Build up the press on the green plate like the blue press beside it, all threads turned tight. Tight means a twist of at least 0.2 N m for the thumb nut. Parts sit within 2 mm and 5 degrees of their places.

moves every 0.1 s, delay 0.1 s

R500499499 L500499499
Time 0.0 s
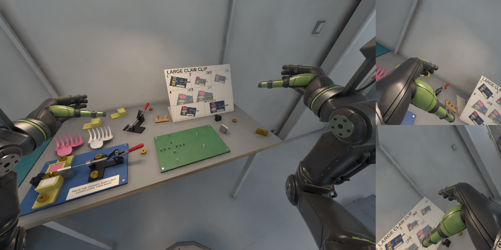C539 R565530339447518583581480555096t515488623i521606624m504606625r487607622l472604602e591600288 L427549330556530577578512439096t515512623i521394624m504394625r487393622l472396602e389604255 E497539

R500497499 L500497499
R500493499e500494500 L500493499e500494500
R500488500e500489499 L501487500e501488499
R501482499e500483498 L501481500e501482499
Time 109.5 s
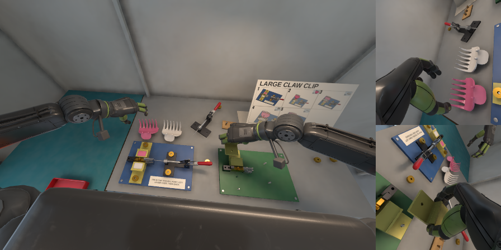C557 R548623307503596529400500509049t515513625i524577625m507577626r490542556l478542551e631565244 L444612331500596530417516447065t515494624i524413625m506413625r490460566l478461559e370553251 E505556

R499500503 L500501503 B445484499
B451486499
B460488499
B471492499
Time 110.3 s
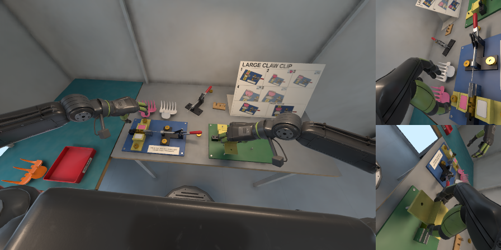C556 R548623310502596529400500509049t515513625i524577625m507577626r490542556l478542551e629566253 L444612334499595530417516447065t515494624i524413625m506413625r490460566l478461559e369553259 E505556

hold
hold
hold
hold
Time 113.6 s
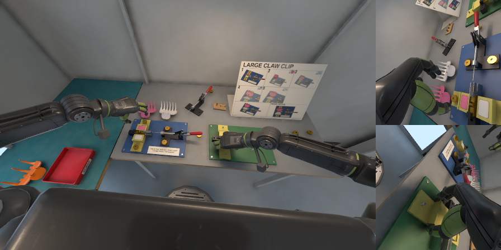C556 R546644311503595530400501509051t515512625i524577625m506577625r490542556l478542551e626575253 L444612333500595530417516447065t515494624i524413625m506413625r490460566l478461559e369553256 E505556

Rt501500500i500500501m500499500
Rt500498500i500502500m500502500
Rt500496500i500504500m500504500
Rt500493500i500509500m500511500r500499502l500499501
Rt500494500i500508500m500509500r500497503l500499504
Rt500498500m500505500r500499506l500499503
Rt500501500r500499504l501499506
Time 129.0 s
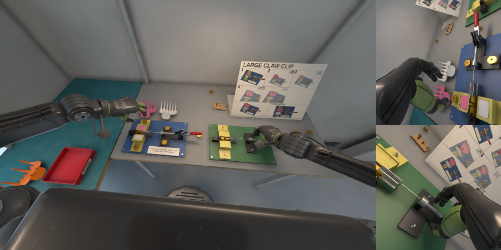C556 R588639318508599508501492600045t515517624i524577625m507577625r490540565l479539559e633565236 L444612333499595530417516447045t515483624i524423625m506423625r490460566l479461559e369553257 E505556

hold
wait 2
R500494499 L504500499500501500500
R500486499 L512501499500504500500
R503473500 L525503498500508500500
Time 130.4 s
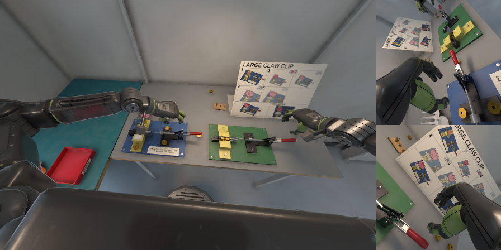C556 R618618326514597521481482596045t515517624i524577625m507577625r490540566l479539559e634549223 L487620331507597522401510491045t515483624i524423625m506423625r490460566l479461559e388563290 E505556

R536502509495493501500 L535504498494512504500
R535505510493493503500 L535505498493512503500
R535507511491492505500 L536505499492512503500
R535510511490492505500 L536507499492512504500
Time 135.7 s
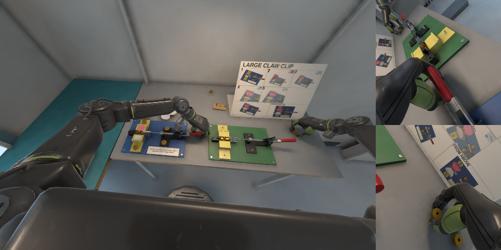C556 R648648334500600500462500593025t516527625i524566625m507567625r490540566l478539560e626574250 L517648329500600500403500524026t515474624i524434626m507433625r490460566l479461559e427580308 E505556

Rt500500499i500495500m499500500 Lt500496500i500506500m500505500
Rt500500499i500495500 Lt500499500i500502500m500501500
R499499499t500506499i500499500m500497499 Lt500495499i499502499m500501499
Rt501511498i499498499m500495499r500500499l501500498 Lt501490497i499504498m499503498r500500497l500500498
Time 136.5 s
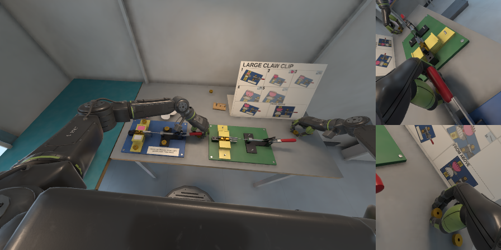C556 R648647334500600500462500593018t515530625i523562626m506565626r490540564l479539558e627574250 L517647328500600500403500524019t515472624i524438626m506438625r490460563l479461557e427580308 E505556

R484464498502492498500i500496498r500500497 L499455499m500505498r500500497l500500498e494475508
R470463496504483497500t500510497r500500497l500500498 L502444497501498499500e494469509
R454474494505473496500m500493497r500500497l500500498 L506442491501496498500r500500497l500500498e494470507
R446485494505468496500t501511497i499496499l500500498 L515451483503491497500
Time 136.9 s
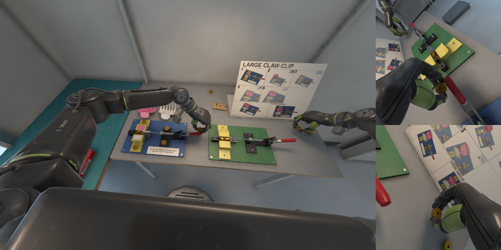C556 R642635333502600503451499587018t515530625i524561625m506565626r490540560l479539555e630567244 L517630328500600501403500523018t515472624i524439625m506438625r490460560l479460554e424570310 E505556

R444491494504468496500t501512497m500492497r500501498l500501498 L526469472505485495500
R445493495502468496500e498500508 L535483463504481494500r500499498l500499498e514500504
R444497495499466496500t501513497r500501498l500501499 L541492458500478495500e529519503
R443501495497465498500r499501499l500501499 L543503459497477499500e544528502
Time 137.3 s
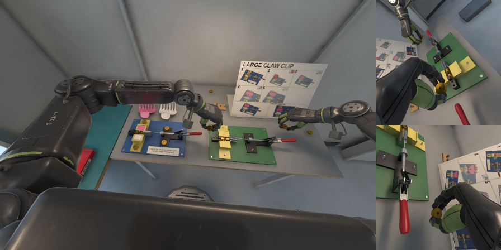C556 R622630331506599510420499559018t515530625i524561625m507564626r490541558l479540552e631565243 L526616320505600506400504508018t515472624i524439626m506438625r491460558l479460553e425563313 E505556

R442505495494465500500 L541516463495478503500r499498499l500499499e553526500
R444507496493467501500 L533528470494481504500e549526495
R446508496492468502500r500502499l500501499 L519542481496488503500e530529491
R454508496493473503500 L506545492e512527489
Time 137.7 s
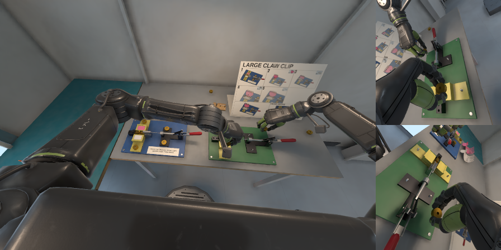C556 R594633329503600506400503505017t516530625i524561625m507565626r490542557l478541551e625571256 L545622302501600501404502473018t515472624i524439626m506438625r490458556l478458551e445575312 E505556

R471509498496484502500 L499534497500499500500
R488509498499494501500 L498519499
R497507498500498501500 L499509498
L500503499
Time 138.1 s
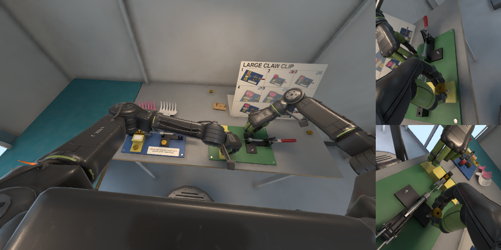C556 R582637328500600500402500478017t516530625i524561625m507565626r490543556l478542551e619576265 L547637299500600500405500469018t515472624i524439626m506438625r490458556l478458551e448584308 E505556

R499499499500500500500
hold
hold
hold
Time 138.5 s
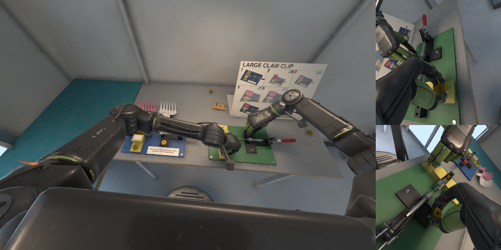C556 R581638328499600500403499477017t516530625i524561625m507565626r490543556l478542551e618576266 L547638300500600500405500469018t515472624i524439626m506438625r490458556l478458551e448584308 E505556

R502500497504500500500 L498500499500500499500
R504502495507500500500 L498502499
R503503495 L498503498
R501502497 L498503498
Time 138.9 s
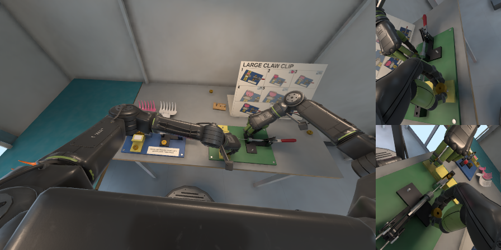C556 R582639327499600505403501477017t516530625i524561625m507565626r490543556l478542551e620576263 L547639299501600500405501469018t515472624i524439626m506438625r490458556l478458551e447585308 E505556

R499502499501500500500 L498502500
R498502500 L499502500
R499503500 L499503499
R499503499 L499503498
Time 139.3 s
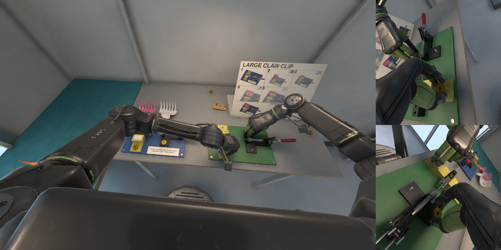C556 R583640327499600507403501477017t516530625i524561625m507565626r490543556l478542551e621577262 L546641300501600500405501469018t515472624i524439626m506438625r490458556l478458551e447586307 E505556

L499502499
hold
R499499499
hold
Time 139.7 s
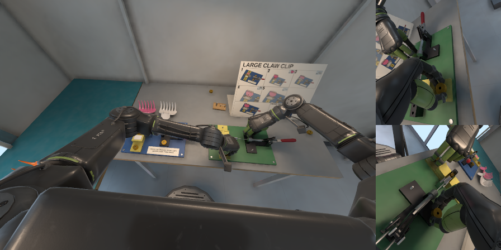C556 R583641327499600507403501477017t516530625i524561625m507565626r490543556l478542551e620577262 L546642299501600500405501469018t515472624i524439626m506438625r490458556l478458551e447586307 E505556

Rt500512496m499491496
hold
R499499499
R499501499 L499501499
L499502499
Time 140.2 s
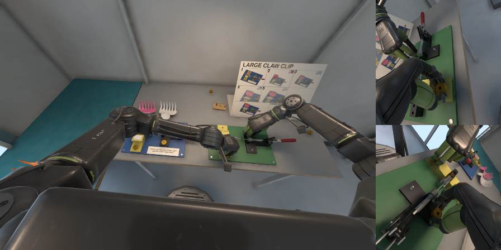C556 R583641327499600507403501477017t516530624i524561625m506564625r490543556l478542551e620577262 L546642299501600500405501469018t515472624i524439626m506438625r490458556l478458551e447586307 E505556

R499501499
L499500500
hold
hold
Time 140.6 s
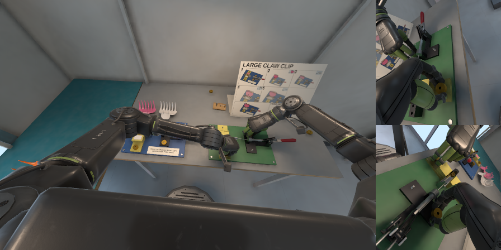C556 R583642327499600507403501477017t516530624i524561625m506564625r490543556l478542551e620578262 L546643300501600500405501469018t515472624i524439626m506438625r490458556l478458551e447587307 E505556

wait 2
R499499499500517500500t499515496 L499500499500517500500t501487497i498508497m500506498r500499500
R498499499500535499500i499496499 L499501498499535500500t501486496i498509497
R498499499500539499500 L499500499499539500500
R498499499500536500500m500490496 L499500499500536500500
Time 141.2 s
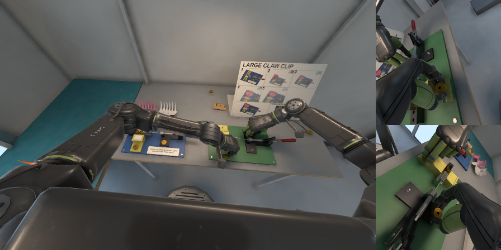C556 R583642327502600506400501502017t514530624i524561625m506564625r490543556l478542551e623577257 L546643299501600499400501493018t515472624i524439625m506439625r490457556l478458551e447581310 E505556

R498499500500534500500t501515496i500495499e511488480 L499500500500534500500
R498500500500534500500 L499500500499534500500
R498500500500534500500 L499500499499534500500e517517492
R498500500500533500500 L499500499499534499500
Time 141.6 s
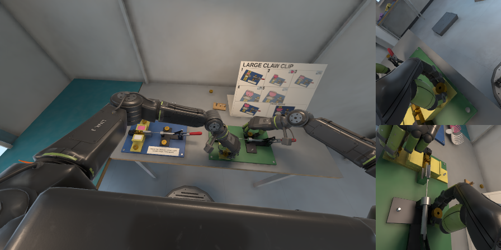C556 R582642327505600505415501552017t514531625i524560625m506565625r490543556l478542551e628572248 L546643300500600499410500543018t516472624i524439625m506439625r490457556l478458551e453575312 E505556

R498500499500534500500e501505489 L499500499499535499500
R498500499500533500500e497517488 L499499499500534500500t499486496
R499500500500524500500 L499499498500524500500
R500500500500511499500t503515496i499497499 L499499498500511500500
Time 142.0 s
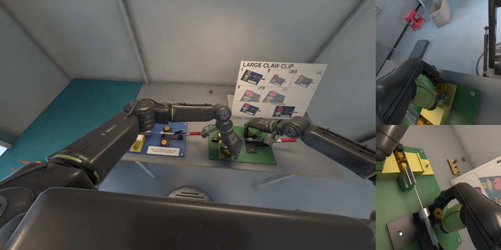C556 R581642327506600502449501586017t513531624i524560625m506565625r490543556l478542551e629574243 L546643299500600498442502581018t516472624i524439625m506439625r490457556l478458551e463579308 E505556

R499500499500503499500
hold
hold
R502499500498500503500t502513496m499490496 L499499500501500500500t500487497i499507498m500505498
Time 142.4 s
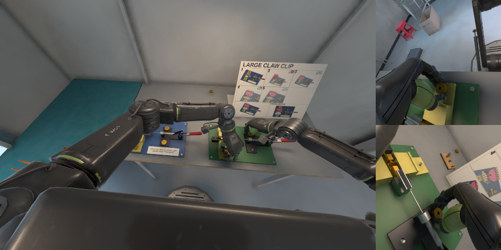C556 R581642328506600502458501591017t514531625i524560625m506565625r490543556l478542551e628575242 L546643299500600498450502587018t515472624i524439625m506439625r490457556l478458551e465579308 E505556

R503499500497497506500t501506499i499498500m500496499 L498498501502497500500t500494499i499503499m500502499
R503499500498486505500t500499500i500501500m500501500 L498498501502485500500t500501500i500499500m500499500
R502499500499474502500t499497500i500502500m500503500 L498499501501472500500t500503500i500498500m500498500
R502499501500467500500t498495500i500503499m500504500 L498499500500465500500t500505500i500496500m500497500
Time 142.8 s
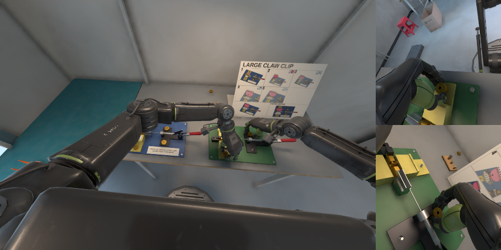C556 R582642328500600500450500587019t516530625i524562626m506566625r490543556l478542551e628574243 L546642300500600500442500582020t515472624i524438626m506437625r490457556l478458551e462579309 E505556

R500499501501464500500t499487499i500513499m500512499r500499502l500499501 L498499500500462500500t500513500i500485499m500486499r500501502l500501501
R498498501501469502500t500478500i500525499m500523500r500498506l501498505 L498499499501461500500t500523501i500472499m500473499r500502506l501502505e476497504
R496497501502484503500t501477500i499530499m500522500r500499504l500498504 L499499497500462499500t500521500i499473499m500473499r500501504l500501504e479513496
R496497500503495504500i499517500m500513500r500497504l501498504 L501498497500466498500i500485500m500485500r500503504l500501503e484530487
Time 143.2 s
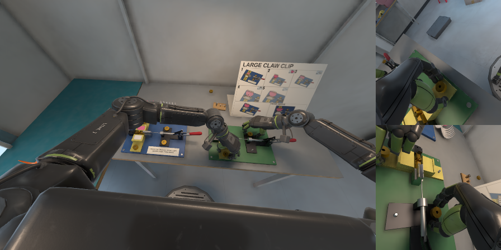C556 R582642328500600500416500554045t514518625i525576625m506579625r490542558l478541552e626576248 L546642300499600501408499539048t515485625i524422626m506422625r490458558l478459552e451578311 E505556

R497497500503500504500i499505500r500498504l501499504 L503498498500479496500i500497500m500496500r500502504l501502503e491528486
R497498500503501504500 L505498499500493495500l501502503
R497498501503500504500i500498500l500500503 L504498500500499494500e496510494
R498498501503500504500r500500502 L502498500500500494500m500501500r500500502l500500502
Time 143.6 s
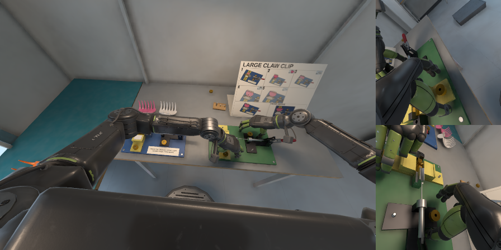C556 R581642329494600504414493550075t515502625i524593625m506591625r490540563l479539557e626577248 L547642299503600500400503508076t515498624i524408625m506407625r490461563l479461556e446588306 E505556

R497497501502500505500 L500498499499500494500
R497496500502500505500r500501501 L501497499499500493500r500499501
R497497500503500504500r500501501 L501497498500500493500l500499501
R498497500503500504500 L500497499500500494500
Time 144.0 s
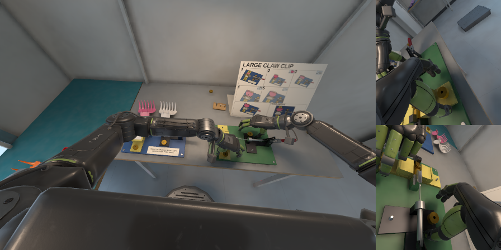C556 R580641330486599508415484550075t515502625i524592625m506591625r490540566l478539559e626578246 L549641299514599499401514508075t515499624i524408625m506408625r490460566l478462559e443591304 E505556

R498497500503500505500 L500497499500500494500
R497497500503500505500 L501497499499501494500
R497496500503500504500 L501496499499501494500
R498496500502500504500 L501496500500500495500
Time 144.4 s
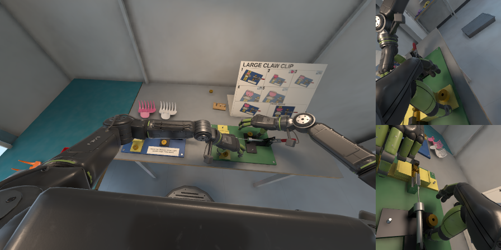C556 R579640330479597512416476549075t515502625i524592625m506591625r490540566l478539559e626579245 L550640299523597498403523509075t515499624i524408625m506408625r490460566l478461560e440593303 E505556

R498497500 L500498499500500497500
L500499499
L500499499
hold
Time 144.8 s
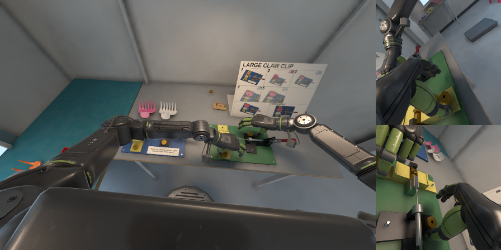C556 R578639330476596514417472548075t515502625i524592625m506591625r490540566l478539559e626580244 L551640299527596497404527509075t515499624i524408625m506408625r490460566l478461560e439594302 E505556

hold
R491499497 L505499504
R484499495 L511499508
R483500498 L514499507
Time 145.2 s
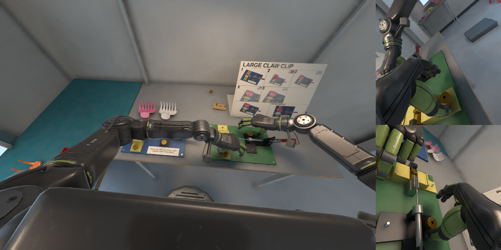C556 R577639330476596514417472548075t515502625i524592625m506591625r490540566l478539559e626580244 L552640300527596497404527509075t515499624i524408625m506408625r490460566l478461560e440594303 E505556

R484500503 L515500502
R486499508t499504500e496503510 L515500497t501495501
R489499510t498507500 L513500492t503494501
R494499512t495508500 L509500488t506494501
